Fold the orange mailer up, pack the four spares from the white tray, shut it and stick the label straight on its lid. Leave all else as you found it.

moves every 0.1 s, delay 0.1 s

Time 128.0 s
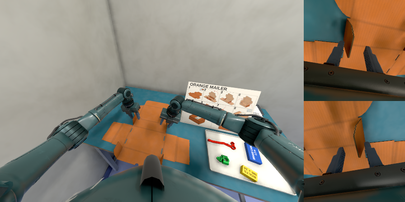C541 R521639346481598505594520473045e585574294 L465639362519598495595481474045e424581297 E500542

R533510454499500495500e536497477 L449510476501500505500
R537516455498500496500 L446516479501500504500
R541518459498500496500 L444518484501500503500
R544520460498500496500 L442519487500500503500
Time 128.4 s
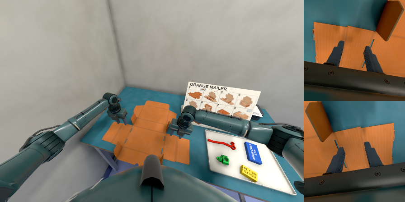C541 R536643327488599503595512473045e600572285 L443643353511599497596488474045e406584288 E500542

R541519463499500496500 L446519488500500504500
R530517473 L460517491
R517516485 L478516495501500502500
R507516495 L492516499
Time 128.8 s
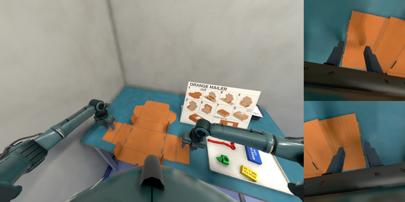C541 R550651314493600502596508473045e612571272 L424650349507600498596492474045e396584281 E500542

R502516498499500499500 L497516500
R500510500 L500510500
hold
hold
